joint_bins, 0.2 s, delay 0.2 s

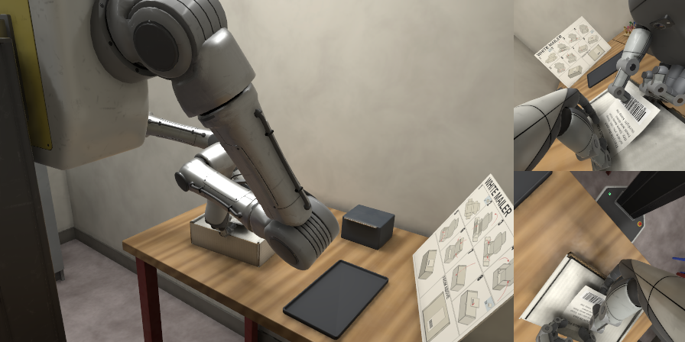R joints 21 25 -66 114 13 -83 -102, 490 -46 98, 82 9 -56, -57 14 -81, 5, tips 17 36 122, 18 66 124, 7 47 80, -11 43 71. L joints 49 24 -72 83 73 -45 -31, 569 -50 75, 0 -1 -100, 0 100 -1, 16, tips 16 -28 121, 18 -72 122, 7 -47 78, -11 -44 70. Torso joints 915. Base. Camera -362 -635 618, 80 49 -34, 52 -85 1

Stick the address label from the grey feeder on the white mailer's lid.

127 128 127 130 127 127 129 21 128 128 128 128 128 128 128 128 128 128 128 128 128 128 128 128 128 128 128 49 128 128 128 128 128 128 128 128 128 128 128 128 128 128 128 128
